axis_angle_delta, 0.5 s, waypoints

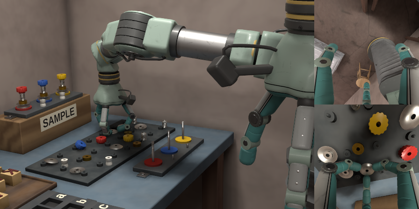R 173 -781 9, 0 0 -100, 93 -36 0, 29, tips 0 -22 132, 20 11 132, -20 11 132. L 444 86 258, 0 0 -100, 0 -100 0, 142, tips 0 82 147, 71 -41 147, -71 -41 147. Base. Camera 826 362 468, -56 -78 -28, -81 59 -2

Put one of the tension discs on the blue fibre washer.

right position: -0.3 2.3 7.9; rotation: 0.04 0.01 1.00 3.8; gripper: 1.4; thumb: 0.0 0.3 -0.2; index: -0.6 -0.3 -0.3; middle: 0.6 -0.4 -0.3
left position: 0.0 0.0 0.0; rotation: -1.00 -0.02 0.04 0.1
base: 0.0 0.0 0.0
